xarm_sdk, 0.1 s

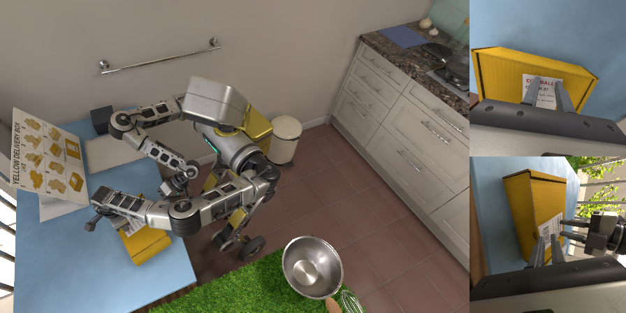R 379 1 117, 82 -3 -57, 57 18 80, 13. L 505 -21 93, 0 0 -100, 0 -100 0, 30. Base. Camera 438 531 1057, -38 -46 -80, -80 61 3
right.set_servo_cartesian([379.0, 1.2, 116.8, 125.6, 9.3, 94.4])
right.set_gripper_position(103)
left.set_servo_cartesian([504.6, -21.3, 92.7, 180.0, -0.3, 0.3])
left.set_gripper_position(232)
base.move(0.0, 0.0, 0.0)

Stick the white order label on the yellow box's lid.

right.set_servo_cartesian([360.8, -13.1, 90.5, 125.7, 9.4, 94.4])
left.set_servo_cartesian([505.0, -20.9, 90.3, 180.0, -0.1, 0.1])
